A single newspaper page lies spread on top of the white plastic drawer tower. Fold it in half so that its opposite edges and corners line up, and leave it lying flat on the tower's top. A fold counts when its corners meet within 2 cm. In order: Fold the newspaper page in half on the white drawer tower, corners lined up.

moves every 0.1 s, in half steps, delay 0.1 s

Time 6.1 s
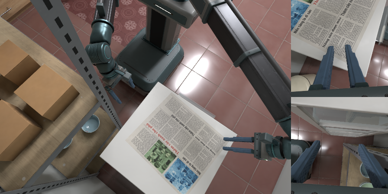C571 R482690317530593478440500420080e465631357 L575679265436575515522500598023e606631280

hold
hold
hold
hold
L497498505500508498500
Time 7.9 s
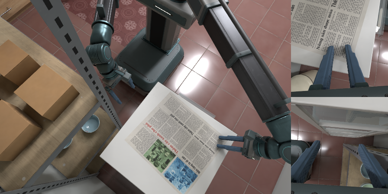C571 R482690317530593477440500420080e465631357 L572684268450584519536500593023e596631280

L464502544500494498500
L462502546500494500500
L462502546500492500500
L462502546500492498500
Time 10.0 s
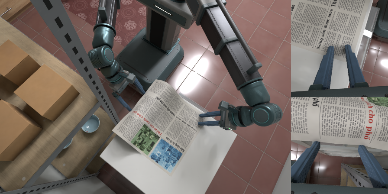C571 R496681305550578463440500420080e467632353 L557684290448584513525500597023e582632305

R552462462486500478500
R552466462486500482500
R550470462489500486500
R552476462492500489500
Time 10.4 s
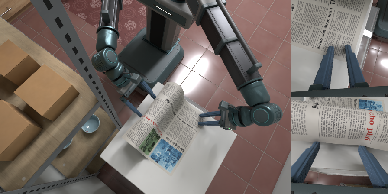C571 R506674298559567456440500420080e470632350 L557684290448584513525500597023e582632305

R554482461494500491500
R552490462
R550496462498500498500
R543500467
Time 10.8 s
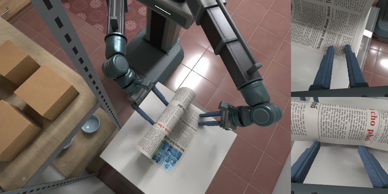C571 R519670288563561453440500420080e480632342 L557684290448584513525500597023e582632305

R532502476500500500500
R516500487
R504500497
hold
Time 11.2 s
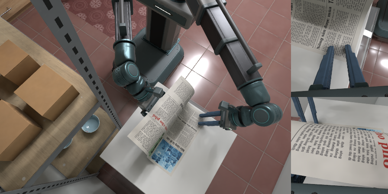C571 R525670284563562453440500420080e484632338 L557684290448584513525500597023e582632305

hold
hold
hold
R491496506500500498500
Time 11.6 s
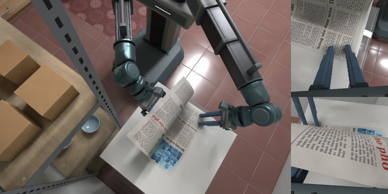C571 R525670284563562453440500420080e484632338 L557684290448584513525500597023e582632305

R480492512497500496500
R469488520495500495500
R464486525495500493500
R463486528497500493500
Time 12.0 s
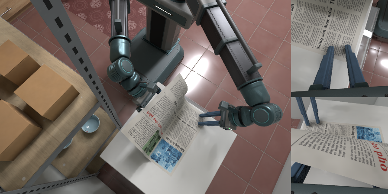C571 R520668287565559452440500420080e480632342 L557684290448584513525500597023e582632305

R462488526497500494500
R468492523497500496500
R477496517
R487498509
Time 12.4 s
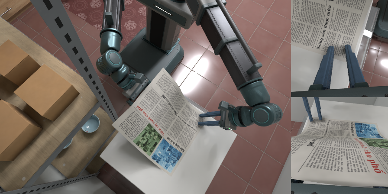C571 R513666293567555450440500420080e472632349 L557684290448584513525500597023e582632305

hold
hold
hold
hold
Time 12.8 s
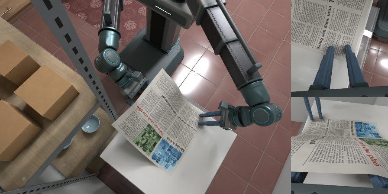C571 R512666294567555450440500420080e471632350 L557684290448584513525500597023e582632305

hold
hold
R502490498497500494500
R505480495494500491500
R516484487495500493500
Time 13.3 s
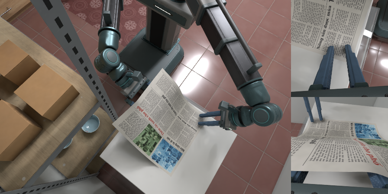C571 R513664293569552449440500420080e471632350 L557684290448584513525500597023e582632305

R526492479
R532500476500500500500
R530508476503500504500
R528514478503500506500
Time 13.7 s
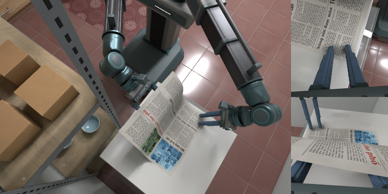C571 R518664289569551449440500420080e474632347 L557684290448584513525500597023e582632305

R529516480505500507500
R521516484505500507500
R514514487505500505500
R507508495503500504500
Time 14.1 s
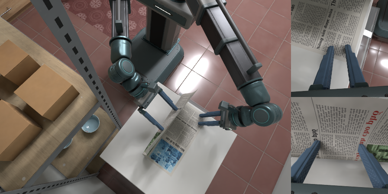C571 R524667285566557451440500420080e481632341 L557684290448584513525500597023e582632305

hold
hold
hold
hold
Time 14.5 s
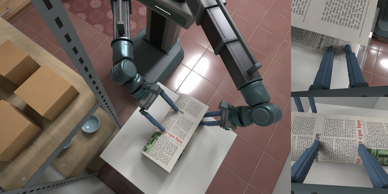C571 R524668284566558451441500420080e482632340 L557684290448584513525500597023e582632305

hold
R498500498
hold
hold
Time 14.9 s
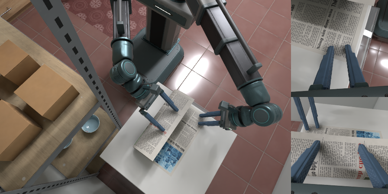C571 R524668284566558451440500420080e482632340 L557684290448584513525500597023e582632305

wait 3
R507504493502500502500
R516510487503500506500
R527516481505500507500
R532518476508498509500
